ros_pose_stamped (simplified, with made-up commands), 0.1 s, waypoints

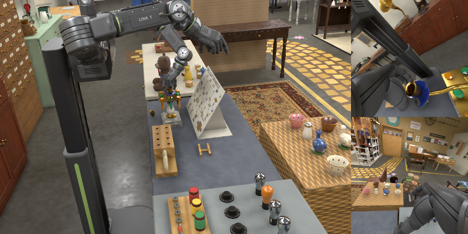R 502 -360 623, 21 44 -87, 90 -44 0, 53, tips 12 -5 104, 12 84 105, 5 37 62, -8 34 55, -18 33 50. L 375 219 258, 1 1 -100, 92 40 1, 35, tips 12 -15 104, 20 -63 106, 5 -63 105, -9 -34 55, -18 -33 49. Base. Camera 286 -1462 961, 6 89 -46, 99 -10 -7
right_pose: {position: {x: 0.5022, y: -0.3602, z: 0.6231}, orientation: {x: -0.820, y: -0.514, z: -0.214, w: 0.133}}
right_gripper: {position: 0.0525}
right_thumb: {thumb_x: 0.0123, thumb_y: -0.0048, thumb_z: 0.1042}
right_index: {index_x: 0.0123, index_y: 0.0838, index_z: 0.1051}
right_middle: {middle_x: 0.0052, middle_y: 0.0368, middle_z: 0.0620}
right_ring: {ring_x: -0.0082, ring_y: 0.0340, ring_z: 0.0553}
right_little: {little_x: -0.0177, little_y: 0.0326, little_z: 0.0500}
left_pose: {position: {x: 0.3746, y: 0.2189, z: 0.2579}, orientation: {x: 0.548, y: 0.836, z: 0.005, w: 0.001}}
left_gripper: {position: 0.0351}
left_thumb: {thumb_x: 0.0123, thumb_y: -0.0153, thumb_z: 0.1041}
left_index: {index_x: 0.0202, index_y: -0.0630, index_z: 0.1055}
left_middle: {middle_x: 0.0048, middle_y: -0.0630, middle_z: 0.1052}
left_ring: {ring_x: -0.0086, ring_y: -0.0336, ring_z: 0.0550}
left_little: {little_x: -0.0177, little_y: -0.0326, little_z: 0.0493}
base: {forward: 0.0000, left: 0.0000, turn_left: 0.000}

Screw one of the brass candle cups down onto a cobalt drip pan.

right_pose: {position: {x: 0.5022, y: -0.3599, z: 0.6233}, orientation: {x: -0.818, y: -0.515, z: -0.217, w: 0.134}}
right_gripper: {position: 0.0527}
right_thumb: {thumb_x: 0.0117, thumb_y: -0.0062, thumb_z: 0.1041}
right_index: {index_x: 0.0117, index_y: 0.0830, index_z: 0.1050}
right_middle: {middle_x: 0.0052, middle_y: 0.0369, middle_z: 0.0612}
right_little: {little_x: -0.0180, little_y: 0.0331, little_z: 0.0494}
left_pose: {position: {x: 0.3742, y: 0.2207, z: 0.2593}, orientation: {x: 0.238, y: 0.971, z: 0.002, w: 0.002}}
left_gripper: {position: 0.0352}
left_thumb: {thumb_x: 0.0124, thumb_y: -0.0154, thumb_z: 0.1041}
left_index: {index_x: 0.0202, index_y: -0.0628, index_z: 0.1055}
left_middle: {middle_x: 0.0049, middle_y: -0.0625, middle_z: 0.1051}
left_ring: {ring_x: -0.0086, ring_y: -0.0336, ring_z: 0.0555}
left_little: {little_x: -0.0174, little_y: -0.0327, little_z: 0.0489}
base: {forward: -0.0001, left: 0.0002, turn_left: 0.000}
